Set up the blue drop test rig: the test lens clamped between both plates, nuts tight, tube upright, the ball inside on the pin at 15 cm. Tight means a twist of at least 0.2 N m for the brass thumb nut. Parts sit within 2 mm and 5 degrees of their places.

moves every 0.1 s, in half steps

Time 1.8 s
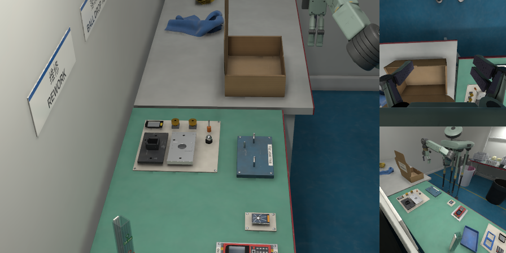C536 R593709659500600500487500401120e611675575

hold
B503502503
B511508509
B522517518
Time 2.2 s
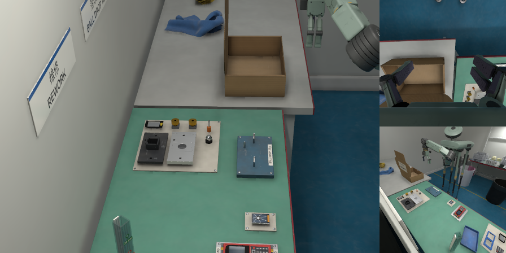C536 R591708657500600500488500401120e610675573

B533526527
B541532534
B546536538
B548537540
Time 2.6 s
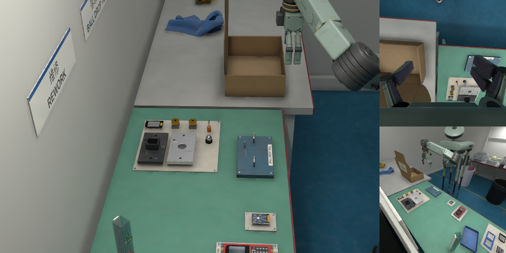C536 R566709628500600500499500400120e597675551

B548538541
B544535538
B539531532
B532525527
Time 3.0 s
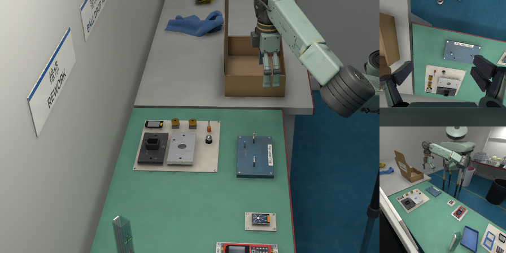C536 R546709598500600500510500400120e584675523

B523518519
B511508510
hold
hold
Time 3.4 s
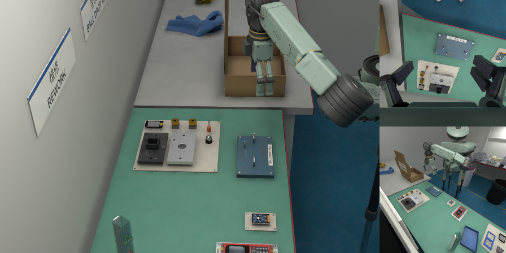C536 R542709591500600500513500401120e581675514

hold
hold
hold
hold
R488508499500492500460
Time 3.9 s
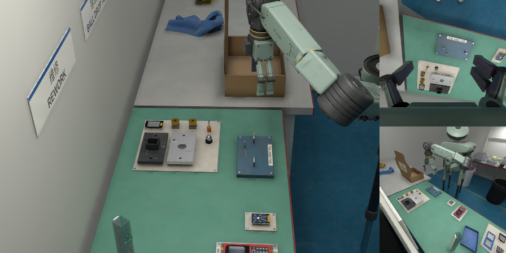C536 R542709591500600500513500401120e581675514

R472518497500480500460
R448536493500460500460
R430550491500444500460e472522506
R414560489500434500460e462530509
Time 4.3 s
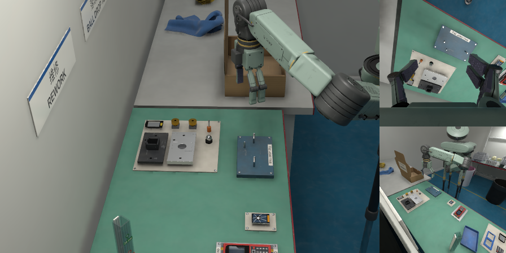C536 R532716589501600500539500408101e578676515

R405566489501428502460
R401568486499424503460e459532517
R404566487499424503460e453542517
R405568489501426502460
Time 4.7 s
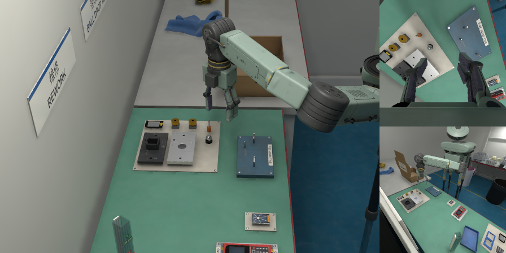C536 R511730587501600500581499442065e569683519

R411562488501432502468
R425552491499442503500
R438542494499452503500
R456530496501466502500
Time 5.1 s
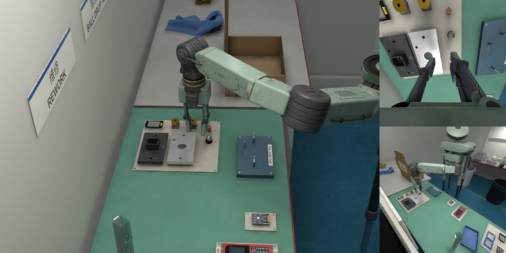C536 R495742585501600500598499482033e561687525

R474518497501480502500
R488508499499492503500
hold
hold
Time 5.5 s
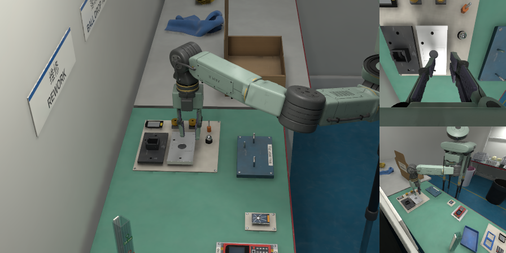C536 R491744584500600500600500491033e560688526

hold
hold
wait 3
R499516498500498500500
R497532499
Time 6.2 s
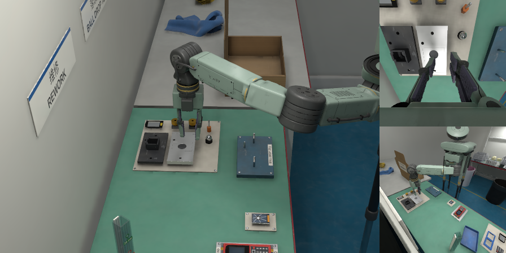C536 R491745584500600500600500491033e560689526

R498548501
R500554500
R500544500
R500526500
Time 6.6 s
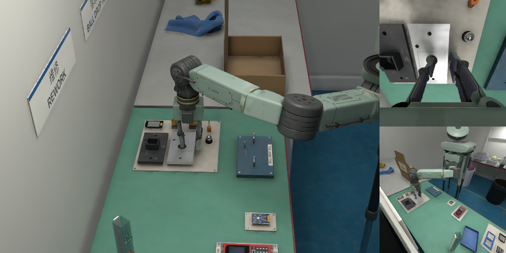C536 R491755584500600499600500492033e559693525

R501512502
hold
hold
R500500500502500499479
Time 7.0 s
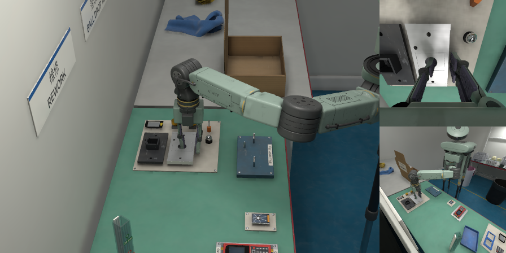C536 R491757584500600500600500492033e559694525

hold
hold
hold
hold
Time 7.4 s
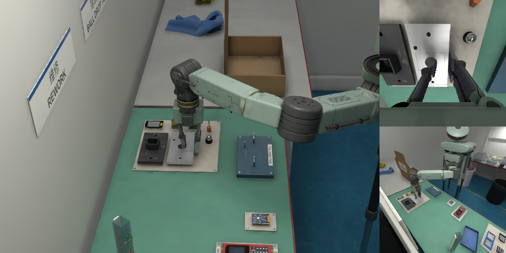C536 R491757584500600500600500492025e559694524

hold
hold
hold
hold
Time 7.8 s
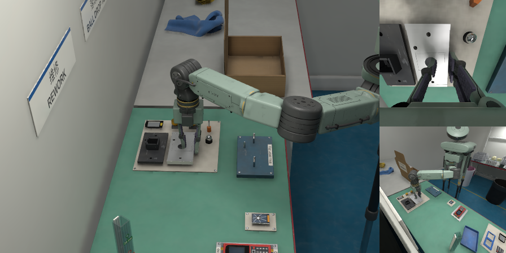C536 R491757584500600500600500492024e559694524

hold
R500486500
R500468500
R504440498
R514424496
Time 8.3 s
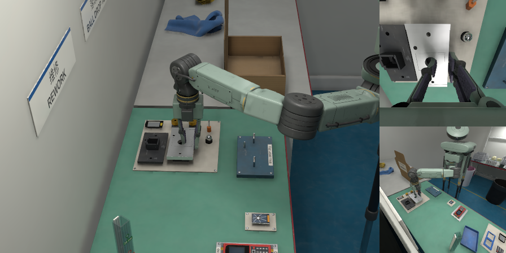C536 R491751584501600500600500492024e559692525

R541436492
R570460490
R598482483
R614494480500500500500e565512435
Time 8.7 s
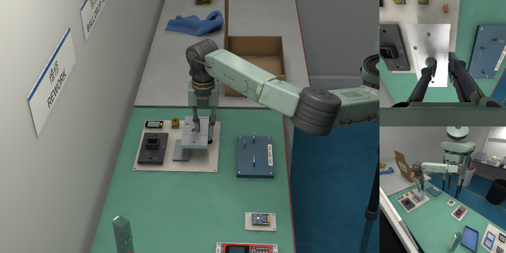C536 R505741582500600500600500492024e569685518

R621498480e566524434
R622500479
R616500479
R610502480
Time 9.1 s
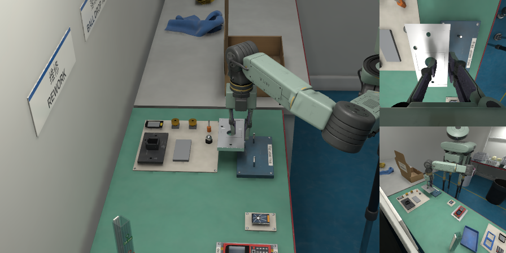C536 R528741578499600500600501492024e585688505

R586508487
R562516491
R538522496
R514520498
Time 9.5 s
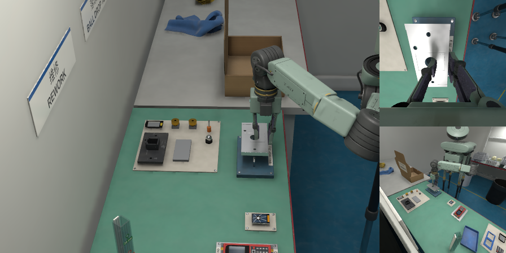C536 R545744575500600500600500492024e595690500

R504512498
R500502500
hold
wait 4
R497500499
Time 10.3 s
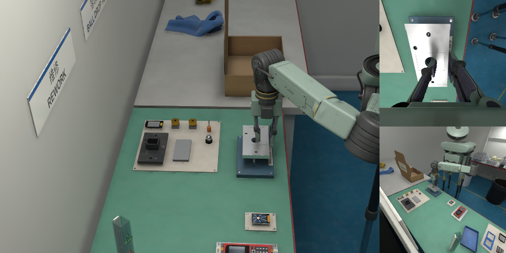C536 R545746575500600500600500492024e595690499

R496500500
R494502501
R496506500
R499508498
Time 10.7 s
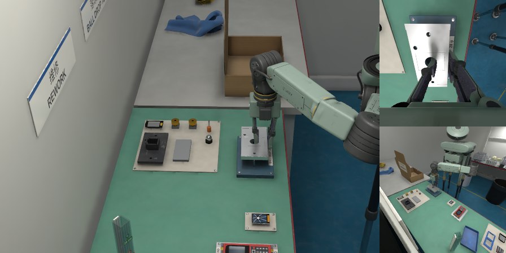C536 R544747575500600500600500492024e594691499

R500508500
R501508502
R501508502
R500508500
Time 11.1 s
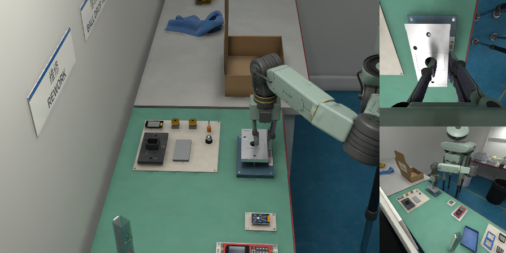C536 R545750575500600500600500492024e594692499

R500508500
R500508500
R500508500
R500506500
